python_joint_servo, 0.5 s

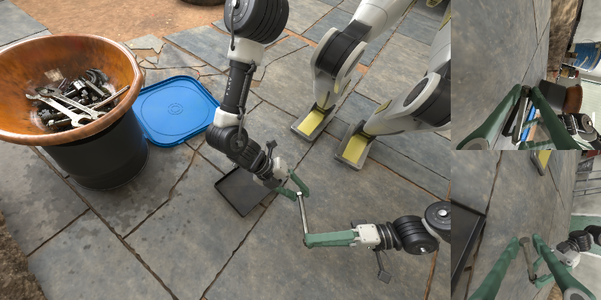R joints 74 3 -66 25 -58 17 51, 394 11 90, -33 75 -58, -36 47 81, 30. L joints 51 21 -61 51 5 30 -72, 499 109 88, 56 -72 -41, 25 -33 91, 23. Torso joints 21. Camera 792 -38 747, -47 -29 -83, -62 78 8
right.servo_j([1.283, 0.053, -1.157, 0.435, -1.007, 0.301, 0.889])
right.gripper.move(0.030)
left.servo_j([0.884, 0.373, -1.071, 0.898, 0.091, 0.523, -1.256])
left.gripper.move(0.023)
torso.move(0.021)

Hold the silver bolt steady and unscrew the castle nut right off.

right.servo_j([1.282, 0.054, -1.155, 0.438, -1.007, 0.299, 0.889])
left.servo_j([0.884, 0.375, -1.070, 0.900, 0.088, 0.523, -1.251])
left.gripper.move(0.000)
